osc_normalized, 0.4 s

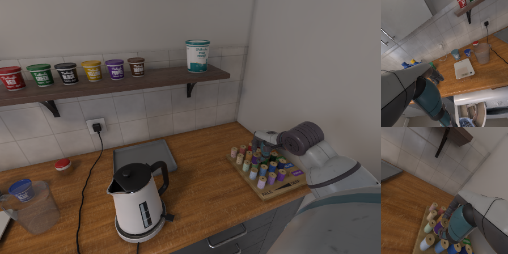R 390 -651 132, 18 -9 -98, 84 -50 20, 12, tips 21 35 153, 24 78 155, 9 56 79. L 447 455 326, 0 0 -100, -100 0 0, 119, tips 21 14 152, 30 -130 154, 6 -130 154. Base. Head -39 32. Camera 118 -57 632, 66 -54 -52, -64 -77 0

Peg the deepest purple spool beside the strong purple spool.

[-0.434, -0.413, 0.012, 0.000, 0.001, -0.291, 1.00, 0.000, 0.000, 0.000, 0.000, 0.000, 0.000, 0.000, 0.000, 0.000, 0.000, 0.000, 0.000, 0.000, 0.000, 0.000, -1.00, 0.000, 0.000, 0.000, 0.000, 0.000, 0.000, 0.000, 0.000, 0.000, 0.000, 0.000, 0.000, 0.000, 0.000]
